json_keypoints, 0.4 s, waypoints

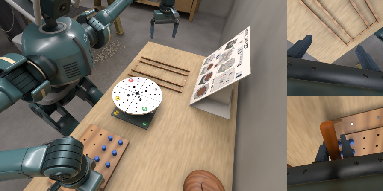R 425 -385 99, 0 -3 -100, -100 0 0, 26. L 380 348 203, 0 1 -100, -84 -54 -1, 106. Base. Camera 592 -429 617, -24 62 -75, 91 41 5
{"right": {"points": [424.4, -381.9, 219.0, 447.6, -385.3, 99.1, 401.5, -385.1, 99.0]}, "left": {"points": [380.0, 347.3, 323.5, 327.1, 314.5, 203.1, 433.6, 382.2, 203.9]}, "base": [0.0, 0.0, 0.000]}

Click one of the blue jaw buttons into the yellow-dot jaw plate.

{"right": {"points": [425.1, -290.2, 205.5, 448.5, -320.4, 89.4, 402.4, -320.2, 89.2]}, "left": {"points": [380.4, 347.1, 323.3, 327.4, 314.2, 202.9, 433.9, 382.0, 203.8]}, "base": [0.0, 0.4, -0.001]}
